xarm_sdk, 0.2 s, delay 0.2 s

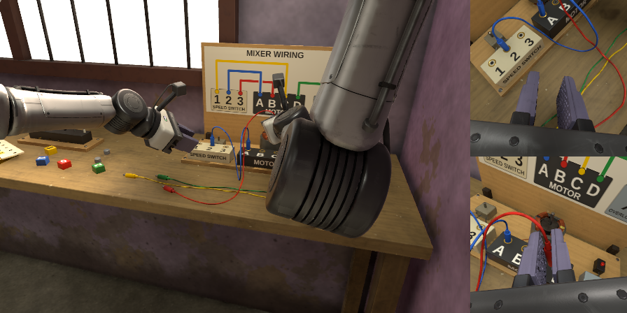R 364 8 151, 85 47 -24, 53 -76 38, 10. L 236 192 116, 72 -42 -56, -65 -69 -31, 24. Base. Camera -390 -216 421, 82 37 -43, 42 -91 0
right.set_servo_cartesian([363.7, 8.1, 150.7, 122.8, -63.2, 88.9])
right.set_gripper_position(95)
left.set_servo_cartesian([235.5, 192.3, 116.0, -150.9, -50.3, -66.4])
left.set_gripper_position(218)
base.move(0.0, 0.0, 0.0)

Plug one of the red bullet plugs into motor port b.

right.set_servo_cartesian([394.8, 57.2, 119.1, 131.4, -81.5, 73.9])
right.set_gripper_position(4)
left.set_servo_cartesian([184.7, 193.6, 85.9, -164.7, -25.4, -63.9])
left.set_gripper_position(539)
base.move(-0.1, 0.2, 0.0)
